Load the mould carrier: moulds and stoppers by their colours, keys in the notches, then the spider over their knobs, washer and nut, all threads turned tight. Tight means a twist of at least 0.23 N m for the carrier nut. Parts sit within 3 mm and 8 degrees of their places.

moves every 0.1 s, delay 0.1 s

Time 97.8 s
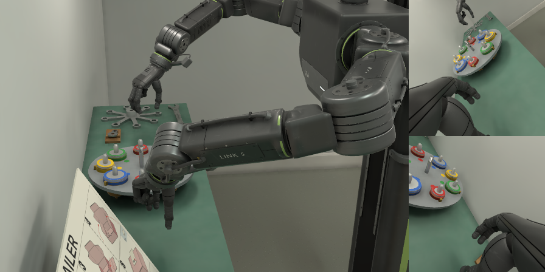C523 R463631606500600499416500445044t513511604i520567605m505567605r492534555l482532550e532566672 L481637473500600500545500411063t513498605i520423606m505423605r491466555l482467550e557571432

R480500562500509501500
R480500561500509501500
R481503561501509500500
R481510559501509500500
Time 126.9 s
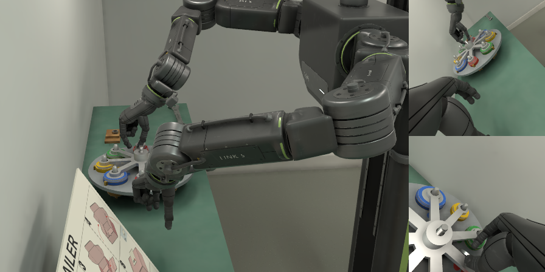C523 R459637555500600500401500486005t513527604i513552605m505537563r492534556l482533550e500567628 L481637473500600500545500411063t513498605i520423606m505423605r491466555l482467550e558572432

R497500500t501508498i501492498
R498501501t500499500i500501500m500500501r500500501l500500501
R499502501t500501500i500499500m500500501r500501500l499500500
R500503501t500503499i500498499m500500498r500500498l500500498
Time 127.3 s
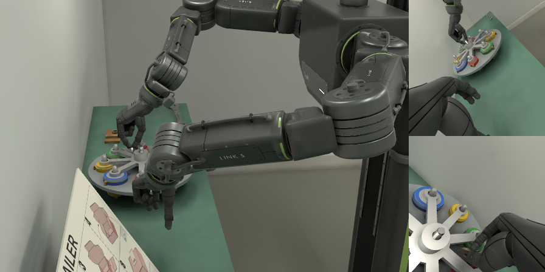C523 R458637555500600500401500486000t513533603i514546604m505537560r492534554l482533549e500567628 L481637473500600500545500411063t513498605i520423606m505423605r491466555l482467550e558572432

R500502501t501505499i501495499
R500502501t501505499r500500498
Rt500504499m500500497r500500498l501501498
Rt500502499i500498499r500500498
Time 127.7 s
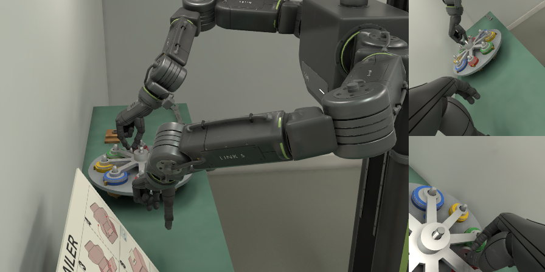C523 R457638555500600500401500486000t513533603i514546604m505537559r492534552l482533547e500568627 L481637473500600500545500411063t513498605i520423606m505423605r491466555l482467550e558572432

Rt500501500i500499500m500500497r500500498
Rt500499500i499500500m500500499r500501499l500500499
Ri500501500m500500501r500501500l500500501
Rt500499501m500500502r500500501
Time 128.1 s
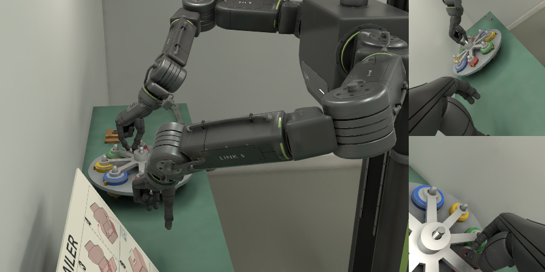C523 R457639555500600500401500486000t513532603i514547605m505537556r492534550l483534546e500568627 L481637473500600500545500411063t513498605i520423606m505423605r491466555l482467550e558572432

R502500501m500500503r500500502l500500502
R503501501t500501500i500499500r500500502
Rt501506498i501495499r500500501
Rt501507497i501493498m500500497r500500498l500500498
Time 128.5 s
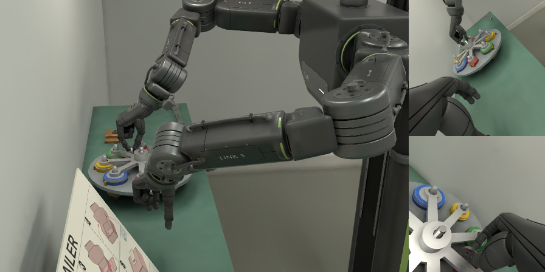C523 R458639555500600500401500486000t513532604i514547605m505537559r492534552l482534547e500568627 L481637473500600500545500411063t513498605i520423606m505423605r491466555l482467550e558572432

Rt501507498m500500497
hold
Rm500500498r500500498l500501498
Ri501494498m500500498
R501497501m500500498r499500498l500501498
